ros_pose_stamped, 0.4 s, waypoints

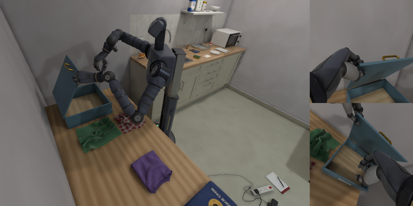R 484 -7 1154, 0 0 -100, 88 48 0, 21, tips 15 29 125, 21 64 126, 4 64 125, -13 65 122, -28 67 110. L 603 181 1187, 63 -56 -54, -78 -42 -47, 4, tips 14 -35 124, 21 -54 125, 3 -55 125, -12 -56 121, -28 -51 109. Base. Camera 290 1092 1690, -18 -76 -62, -98 16 9
right_pose: {position: {x: 0.4836, y: -0.0069, z: 1.1540}, orientation: {x: 0.510, y: 0.860, z: -0.001, w: 0.001}}
right_gripper: {position: 0.0208}
right_thumb: {thumb_x: 0.0146, thumb_y: 0.0285, thumb_z: 0.1246}
right_index: {index_x: 0.0209, index_y: 0.0643, index_z: 0.1257}
right_middle: {middle_x: 0.0042, middle_y: 0.0644, middle_z: 0.1250}
right_ring: {ring_x: -0.0129, ring_y: 0.0651, ring_z: 0.1217}
right_little: {little_x: -0.0276, little_y: 0.0671, little_z: 0.1095}
left_pose: {position: {x: 0.6033, y: 0.1808, z: 1.1869}, orientation: {x: 0.695, y: -0.537, z: 0.478, w: 0.031}}
left_gripper: {position: 0.0040}
left_thumb: {thumb_x: 0.0143, thumb_y: -0.0351, thumb_z: 0.1239}
left_index: {index_x: 0.0210, index_y: -0.0536, index_z: 0.1254}
left_middle: {middle_x: 0.0035, middle_y: -0.0547, middle_z: 0.1247}
left_ring: {ring_x: -0.0122, ring_y: -0.0562, ring_z: 0.1211}
left_little: {little_x: -0.0281, little_y: -0.0513, little_z: 0.1090}
base: {forward: 0.0000, left: 0.0000, turn_left: 0.000}

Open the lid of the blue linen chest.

right_pose: {position: {x: 0.4830, y: -0.0074, z: 1.1537}, orientation: {x: 0.510, y: 0.860, z: -0.001, w: 0.001}}
right_gripper: {position: 0.0209}
right_thumb: {thumb_x: 0.0146, thumb_y: 0.0278, thumb_z: 0.1238}
right_index: {index_x: 0.0213, index_y: 0.0648, index_z: 0.1258}
right_ring: {ring_x: -0.0131, ring_y: 0.0653, ring_z: 0.1220}
right_little: {little_x: -0.0276, little_y: 0.0670, little_z: 0.1095}
left_pose: {position: {x: 0.6305, y: 0.1974, z: 1.2078}, orientation: {x: 0.704, y: -0.525, z: 0.475, w: 0.060}}
left_gripper: {position: 0.0000}
left_thumb: {thumb_x: 0.0199, thumb_y: -0.0564, thumb_z: 0.1154}
left_index: {index_x: 0.0203, index_y: -0.0448, index_z: 0.1221}
left_middle: {middle_x: 0.0042, middle_y: -0.0472, middle_z: 0.1206}
left_ring: {ring_x: -0.0124, ring_y: -0.0545, ring_z: 0.1205}
left_little: {little_x: -0.0280, little_y: -0.0513, little_z: 0.1090}
